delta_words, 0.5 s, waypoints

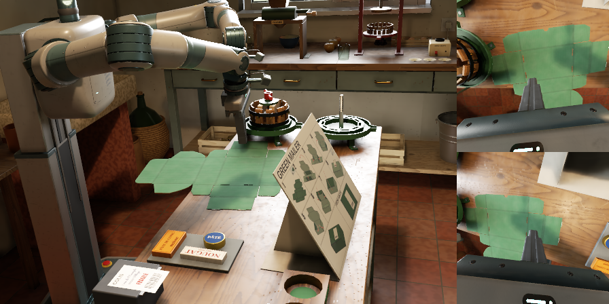R 3 552 1402, 5 97 22, -23 23 -95, 0. L -4 557 1673, -1 100 -3, -15 -3 -99, 0. Base. Camera 747, -3 39 92, 100 7 0

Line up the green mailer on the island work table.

R left 29 down 141 away 81 tipaway 11 ccw 4 tipright 2 L right 2 down 136 near 52 tipnear 2 cw 1 B500500500
